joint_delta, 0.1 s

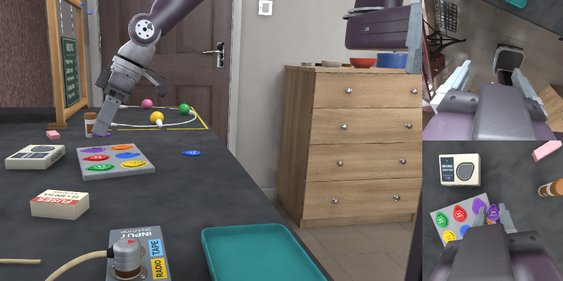R joints 3 84 2 45 6 23 -5, 705 -217 50, 44 1 -90, -4 -100 -4, 30. L joints 18 18 22 117 0 23 -18, 361 288 203, 0 0 -100, 0 -100 0, 94. Torso joints 788. Camera 704 541 207, -30 -92 -24, -95 31 2

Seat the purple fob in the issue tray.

R491522511460648486256492
